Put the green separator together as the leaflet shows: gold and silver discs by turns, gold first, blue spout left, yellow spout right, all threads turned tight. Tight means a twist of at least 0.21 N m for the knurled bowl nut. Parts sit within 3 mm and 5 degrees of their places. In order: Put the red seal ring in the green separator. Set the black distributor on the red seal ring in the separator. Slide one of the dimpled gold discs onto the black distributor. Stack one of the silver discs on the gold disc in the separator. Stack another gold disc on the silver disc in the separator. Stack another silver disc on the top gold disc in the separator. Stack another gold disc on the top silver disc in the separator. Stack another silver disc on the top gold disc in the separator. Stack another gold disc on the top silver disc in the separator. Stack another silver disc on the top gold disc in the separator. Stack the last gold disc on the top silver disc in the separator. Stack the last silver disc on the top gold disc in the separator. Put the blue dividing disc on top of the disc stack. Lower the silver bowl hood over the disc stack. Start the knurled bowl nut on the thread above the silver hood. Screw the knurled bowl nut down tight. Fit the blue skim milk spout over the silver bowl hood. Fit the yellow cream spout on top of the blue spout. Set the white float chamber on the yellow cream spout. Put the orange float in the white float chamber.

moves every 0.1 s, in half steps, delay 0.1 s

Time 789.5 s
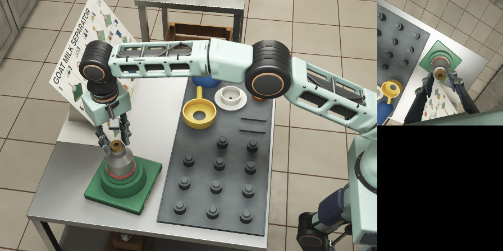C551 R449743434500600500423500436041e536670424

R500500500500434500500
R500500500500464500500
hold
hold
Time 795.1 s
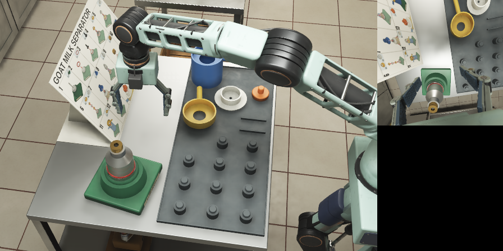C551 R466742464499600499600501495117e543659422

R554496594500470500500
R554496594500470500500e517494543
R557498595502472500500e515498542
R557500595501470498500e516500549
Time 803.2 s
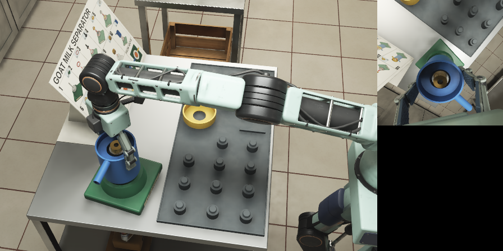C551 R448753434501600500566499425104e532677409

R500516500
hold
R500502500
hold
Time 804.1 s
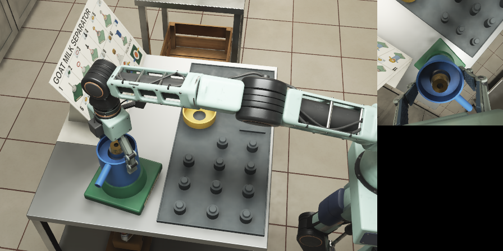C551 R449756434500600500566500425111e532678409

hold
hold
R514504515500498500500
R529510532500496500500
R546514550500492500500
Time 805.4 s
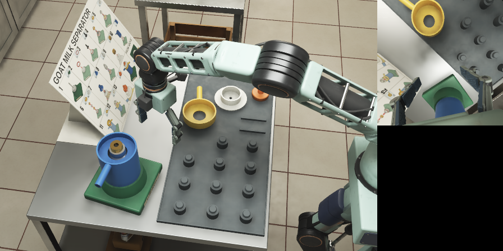C551 R476766465500600500577500437115e540662416

R565522570502490500500
R565522572502490500500
R563522573500490500500
R560520567500490498500e505502538
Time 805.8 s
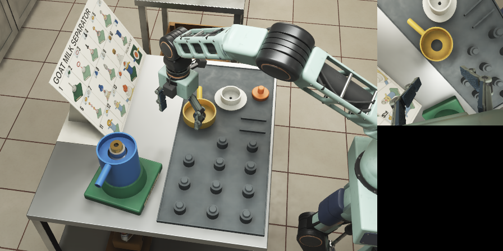C551 R490771481500600500582500443115e544659425

R551518557500490498500
R537514542
R526510529502496500500
R511504512
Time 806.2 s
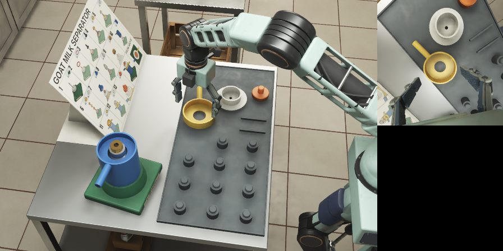C551 R501775494500600500586500449115e545659433

R502500501500500500500
hold
hold
hold
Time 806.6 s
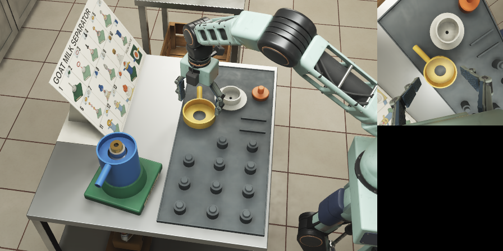C551 R503775495500600500586500450115e545659434

R500514498
R500528498
R500536498
R500536500
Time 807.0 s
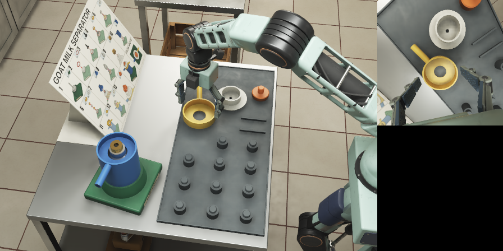C551 R503779495500600500586500450115e544660435

R500528500
R500518500
hold
R500502500
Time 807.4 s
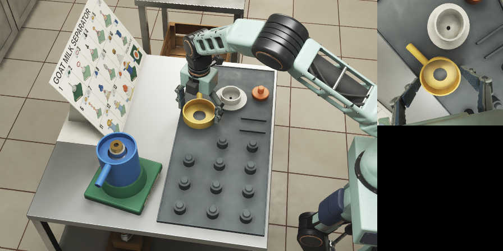C551 R503785495500600500586500450115e543663436

R500500500
R500500500500500500484
hold
hold
hold
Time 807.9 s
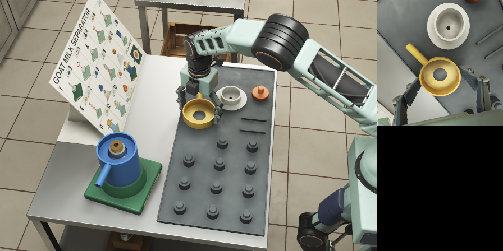C551 R503785495500600500586500450105e543664436

hold
hold
R500500500500500500493
R500500500500500500504
hold
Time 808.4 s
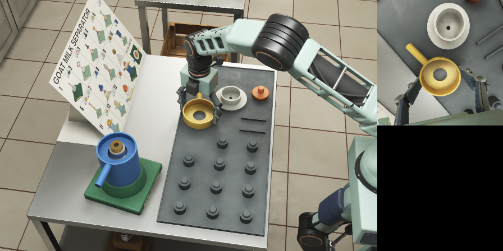C551 R503785495500600500586500450104e543664436

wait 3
R500478500
R497454495
R480438476500504500500
R461432458500508500500
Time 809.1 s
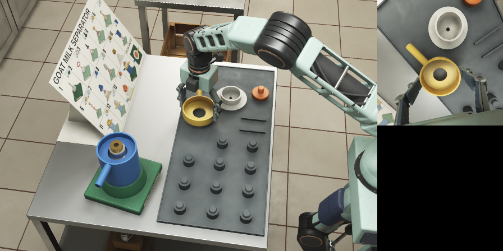C551 R503780495500600500586500450104e544661435

R449434445501510498500
R443436436500512500500
R440442434500512500500
R443442436500510500500
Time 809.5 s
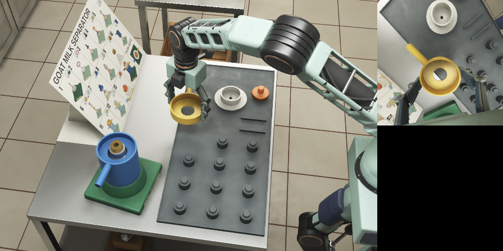C551 R492765483500600501582500443104e545656425

R441444436500510500500
R441442436500512500500
R440442434498512500500
R442444434498512500500
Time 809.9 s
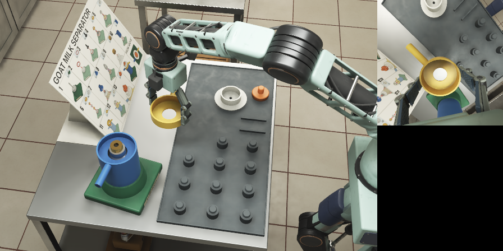C551 R479752469500600501577500436104e545655417

R440446434500510500500
R437450431500510500500
R435462430500510500500
R433474428498508500500
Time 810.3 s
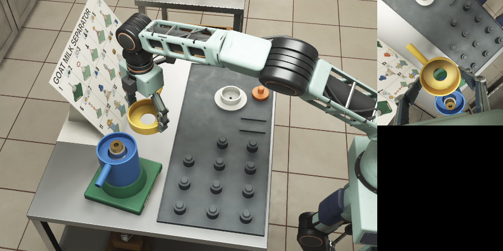C551 R466740454501600501571500430104e542658412

R435488430498506500500
R443498436499506502500
R457502451
R472502470499502502500
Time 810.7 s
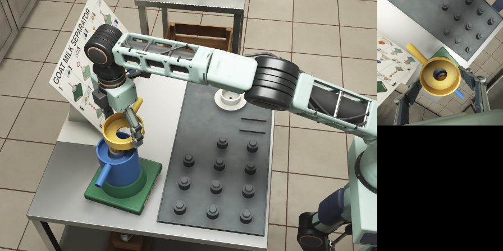C551 R452737438501600501567500426104e536669412

R486502487
hold
R500498500500500500500
hold
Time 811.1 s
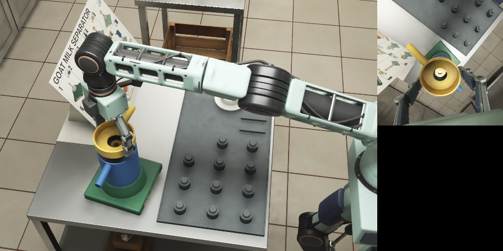C551 R449737434500600500566500425104e534674412

hold
hold
R500512500
R500524500
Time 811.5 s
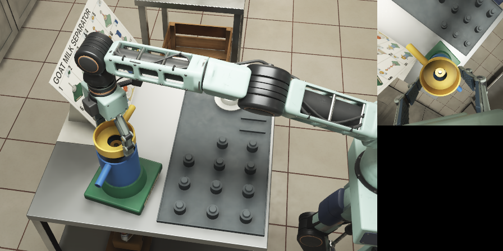C551 R449737434500600500566500425104e534674413

R498526500
R498518500
R500516500
R500516500
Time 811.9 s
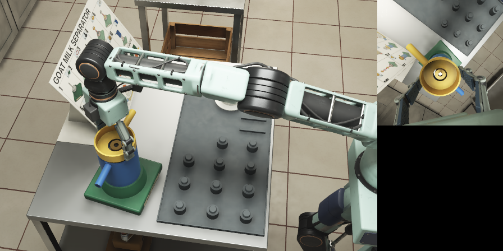C551 R448742434500600500566500425104e533674412

R500510500
hold
hold
R500500500500500500511
hold
